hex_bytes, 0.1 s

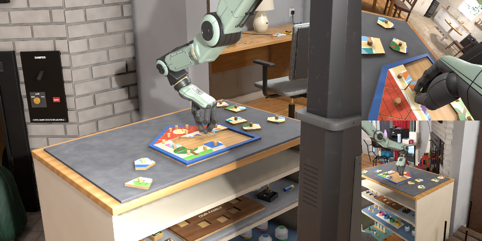R 58 572 1654, 0 100 -1, 89 0 -45, 2, tips 19 45 149, 31 66 151, 8 67 150, -13 49 76. Base. Camera 615, -1 31 95, 100 5 0

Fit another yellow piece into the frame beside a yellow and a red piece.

800800800800800800FDC8007EC80680881C80880080F804800800800800800800
